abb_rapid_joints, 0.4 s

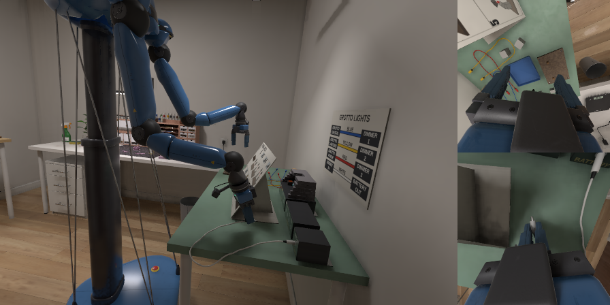R joints 16 3 81 9 -65 -25, 511 -308 48, 35 4 -94, 11 -99 0, 11. L joints 9 21 90 1 -108 -149, 562 290 224, 6 -1 -100, -65 76 -4, 94. Torso joints 845. Base. Camera 329 -978 422, 13 97 -20, 99 -11 8
T_ROB_R: MoveAbsJ [16.0,2.9,80.7,8.5,-64.5,-24.5], vmax, fine, tool0;
T_ROB_R: g_MoveTo 10.7;
T_ROB_L: MoveAbsJ [9.2,21.3,90.3,0.9,-108.3,-148.5], vmax, fine, tool0;
T_ROB_L: g_MoveTo 94.0;
Set_torso [845.0];
Set_base [0.0,0.0,0.0];

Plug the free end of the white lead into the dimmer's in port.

T_ROB_R: MoveAbsJ [16.1,9.2,73.6,4.2,-62.4,-11.7], vmax, fine, tool0;
T_ROB_R: g_MoveTo 0.3;
T_ROB_L: MoveAbsJ [9.2,21.3,90.3,0.9,-108.4,-148.6], vmax, fine, tool0;
Set_base [-0.1,0.0,0.0];
